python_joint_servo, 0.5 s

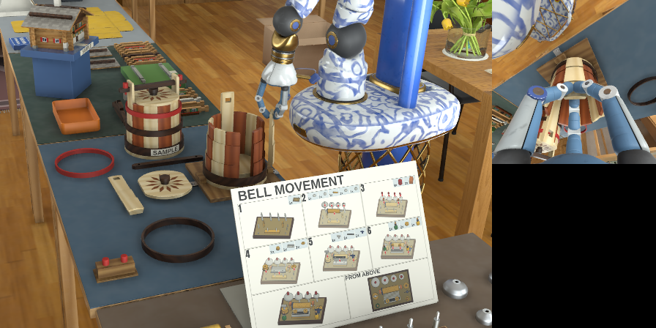R joints -91 14 -80 141 18 36 -22, 337 63 204, 5 -6 -100, 94 34 3, 6, tips 0 -9 145, 7 2 144, -13 8 147. Torso joints 580. Base. Camera 1337 1449 899, -50 -75 -44, -84 53 4
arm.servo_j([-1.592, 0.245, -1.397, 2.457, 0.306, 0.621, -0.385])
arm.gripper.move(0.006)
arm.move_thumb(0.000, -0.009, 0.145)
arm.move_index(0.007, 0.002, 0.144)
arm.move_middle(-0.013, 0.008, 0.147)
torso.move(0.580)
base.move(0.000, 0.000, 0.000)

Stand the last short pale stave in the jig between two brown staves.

arm.servo_j([-1.507, 0.272, -1.346, 2.453, 0.337, 0.594, -0.406])
arm.gripper.move(0.000)
arm.move_thumb(0.000, -0.002, 0.141)
arm.move_index(-0.002, 0.001, 0.140)
arm.move_middle(0.001, -0.002, 0.139)
